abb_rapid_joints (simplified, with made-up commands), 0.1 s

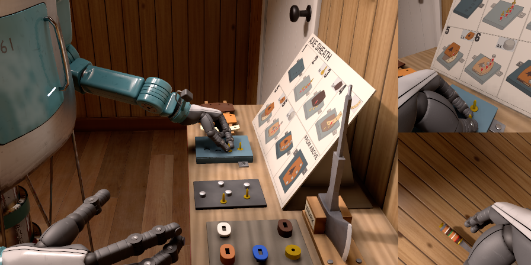R joints -22 41 -3 116 7 15 119, 416 -239 253, 45 89 9, 89 -45 5, 96, tips 15 -12 123, 21 106 124, 4 106 125. L joints -17 19 -3 110 -24 -45 113, 414 342 35, 64 -27 -72, -35 -93 4, 0, tips 15 -37 124, 16 -56 126, 6 -44 70. Torso joints 354. Base. Camera 584 -595 552, -22 86 -45, 97 25 -1
T_ROB_R: MoveAbsJ [-22.0,41.2,-2.8,116.3,6.9,15.2,118.5], v10, fine, tool0;
T_ROB_R: g_MoveTo 96.0;
T_ROB_R: Set_thumb [15.0,-12.0,123.1];
T_ROB_R: Set_index [21.2,105.6,124.3];
T_ROB_R: Set_middle [4.0,106.3,125.3];
T_ROB_L: MoveAbsJ [-17.3,19.0,-3.3,109.7,-23.9,-45.2,113.2], v10, fine, tool0;
T_ROB_L: g_MoveTo 0.0;
T_ROB_L: Set_thumb [14.8,-37.3,124.2];
T_ROB_L: Set_index [16.1,-56.0,125.6];
T_ROB_L: Set_middle [6.5,-43.9,70.0];
Set_torso [354.5];
Set_base [0.0,0.0,0.0];

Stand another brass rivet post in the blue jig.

T_ROB_L: g_MoveTo 1.1;
T_ROB_L: Set_thumb [15.3,-34.8,124.2];
T_ROB_L: Set_index [15.6,-59.0,125.7];
T_ROB_L: Set_middle [6.4,-43.9,70.8];
Set_base [-0.2,0.1,0.0];
